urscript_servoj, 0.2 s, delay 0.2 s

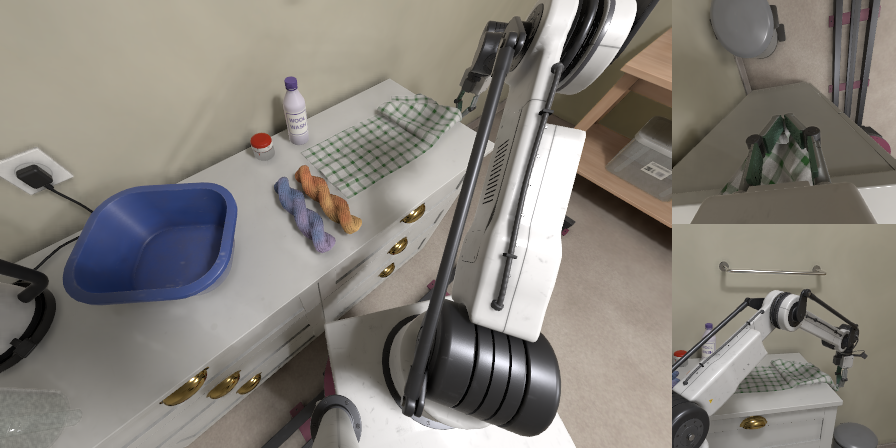R joints 31 62 116 0 90 -147, 776 -442 779, 0 0 -100, -89 -45 0, 5. Torso joints 225. Camera 46 186 1386, 51 -11 -86, -21 -98 0
servoj([0.5349, 1.0863, 2.0238, -0.0013, 1.5703, -2.5708])
rq_move(245)
set_torso([0.225])

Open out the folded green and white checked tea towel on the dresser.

servoj([0.5376, 1.0714, 1.9907, -0.0014, 1.5701, -2.5735])
rq_move(164)
